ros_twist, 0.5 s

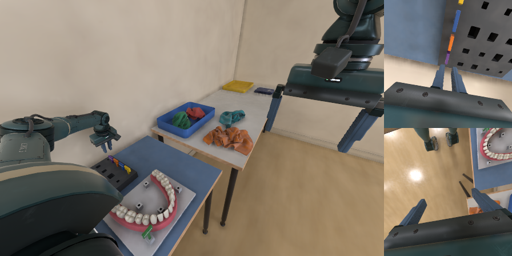R 417 6 493, 0 0 -100, 0 100 0, 110. L 321 767 153, -1 24 -97, -100 -3 0, 17. Base. Camera 103 52 646, 70 49 -52, 58 -82 0

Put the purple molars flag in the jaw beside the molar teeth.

right_twist: {linear: {x: 0.000, y: 0.000, z: 0.000}, angular: {x: 0.00, y: 0.00, z: 0.00}}
right_gripper: {position: 0.110}
left_twist: {linear: {x: 0.006, y: 0.023, z: 0.000}, angular: {x: 0.01, y: 0.01, z: 0.03}}
left_gripper: {position: 0.017}
cmd_vel: {linear: {x: 0.000, y: 0.000}, angular: {z: 0.000}}
